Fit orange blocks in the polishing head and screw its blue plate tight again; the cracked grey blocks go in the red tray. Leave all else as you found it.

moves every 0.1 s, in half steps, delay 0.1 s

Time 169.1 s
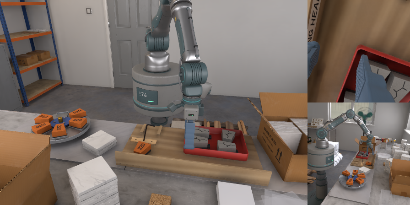C525 R531620423500600500529500596062e519489490

R436498498501598498500
R435498497498598499500
R435498495498598499500
R437496496500598500500
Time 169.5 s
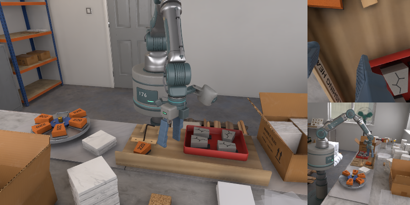C525 R518620422500600500583500555062e512488490

R435496495500598500500
R435496495500598500500
R435498497498598499500
R437498496498598499500
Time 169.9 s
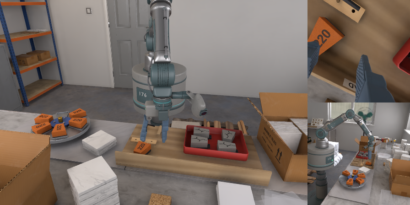C525 R505620420500600500599500490062e505489489

R439500496500592500500
R451512497500564500500
R465526499499534502500
R483522502498512501500
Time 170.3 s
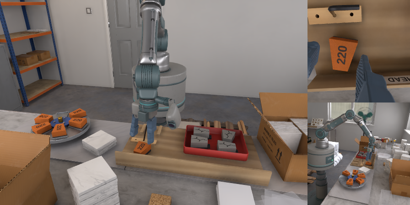C525 R495623420501600501584500446062e499491487

hold
R499496502
hold
hold
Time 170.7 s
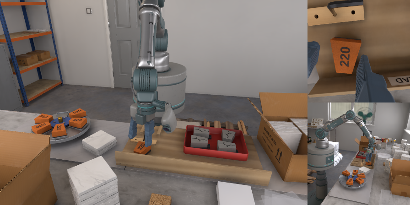C525 R494624420500600500583500444062e499491487

R499514504
R497528503500498500500
R497536503
R498532501
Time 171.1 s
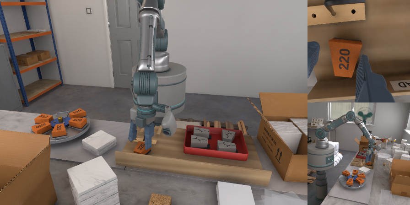C525 R494629420500600500584500445062e498494485

R498528506
R497522505
hold
hold
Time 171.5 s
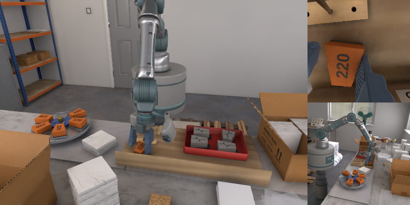C525 R494634420500600500584500445062e498497484

R499496502
R499498502500500500460
R499498502500500500460
R499496502500500500460
hold
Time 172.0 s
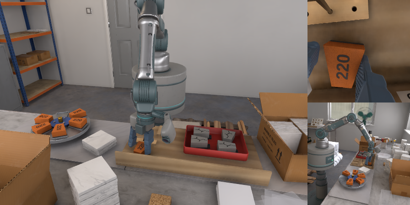C525 R494634420500600500584500445062e498498483

R499496504500500500460
R499496502500500500490
R499486502500500500490
R499466502500500500490
